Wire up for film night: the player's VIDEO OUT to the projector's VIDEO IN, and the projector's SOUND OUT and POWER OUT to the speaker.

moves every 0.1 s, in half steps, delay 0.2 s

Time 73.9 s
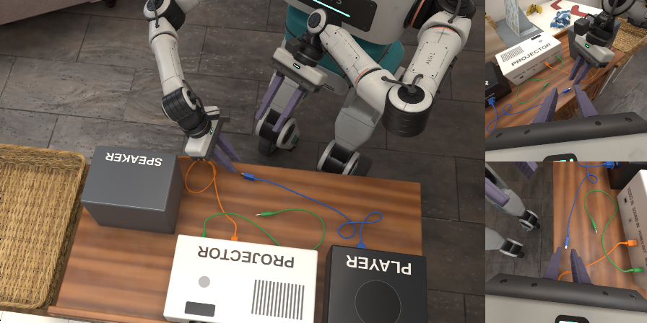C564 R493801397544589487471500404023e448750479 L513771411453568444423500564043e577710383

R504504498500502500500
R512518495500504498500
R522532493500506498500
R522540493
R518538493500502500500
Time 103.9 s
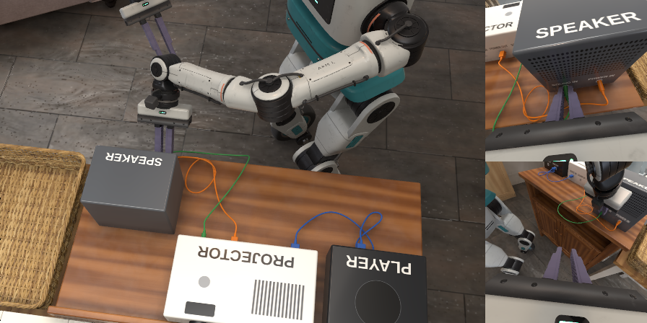C564 R446791474536570438414500449023e466749576 L446804397491577436401500515011e515731404

hold
L502492506
L503474520
L504454534500500500540
L504440544502500500540
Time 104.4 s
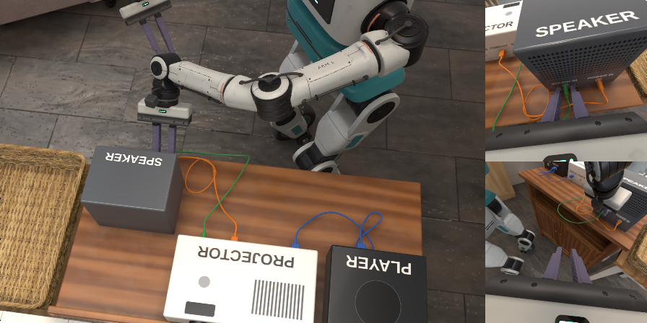C564 R446791474536570438414500449023e466749576 L446804398491577436401501515023e514731405

L504432550504500500540
L500428546504498500540
L498434538504498498537
L497448528504498498500
L497468516
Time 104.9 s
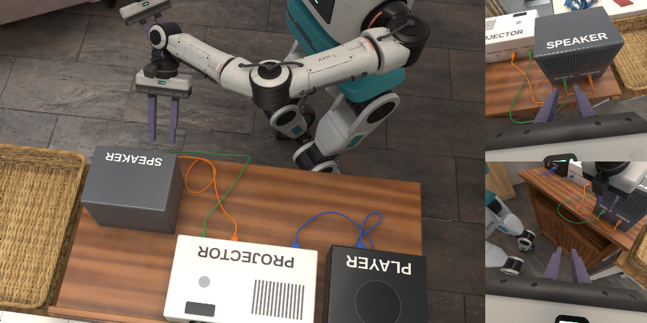C564 R446791474536570438414500449023e466749576 L446787410490578438401499515050e513722407

L500486508502500500500
hold
hold
hold
hold
